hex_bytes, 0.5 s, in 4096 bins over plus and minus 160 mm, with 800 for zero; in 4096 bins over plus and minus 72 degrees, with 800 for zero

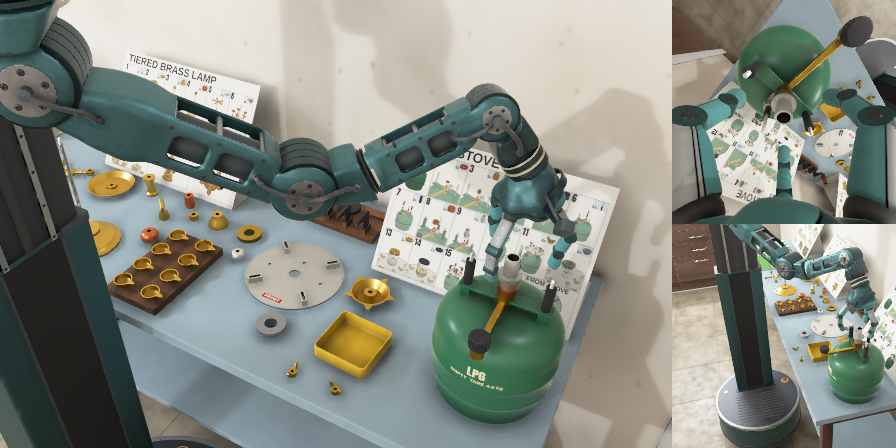R 271 633 757, 0 100 2, -97 -1 24, 100, tips 0 -58 153, 50 29 153, -50 29 153. Base. Camera 928, 0 61 80, 100 0 0

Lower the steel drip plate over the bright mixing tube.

6D2A997867FA808801527800800800800800800800800800800800800
